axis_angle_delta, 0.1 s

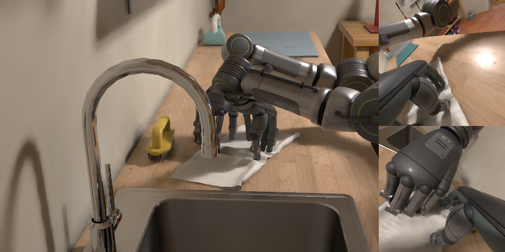R 760 -216 20, 0 -2 -100, 41 91 -2, 80, tips 18 8 148, 25 105 149, 5 105 149, -15 105 145, -33 107 130. L 659 -162 18, 0 -1 -100, 42 91 -1, 39, tips 18 -27 148, 25 -84 149, 5 -85 149, -15 -83 145, -33 -85 130. Camera 653 1013 527, 15 -92 -35, -99 -14 -4

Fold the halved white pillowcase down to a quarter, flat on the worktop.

right position: -0.1 -0.3 -0.3; rotation: -0.62 0.78 -0.01 0.7; gripper: 8.5; thumb: 0.0 -0.3 0.0; index: 0.0 0.1 0.0; middle: 0.0 0.3 0.1; ring: 0.0 0.2 0.0; little: 0.0 0.2 -0.1
left position: 0.0 0.0 -0.4; rotation: 0.51 0.71 0.49 0.2; gripper: 2.1; thumb: 0.1 -1.5 -0.3; index: 0.0 0.7 -0.1; middle: 0.0 0.4 -0.1; ring: 0.0 0.3 0.0; little: 0.0 0.3 0.0
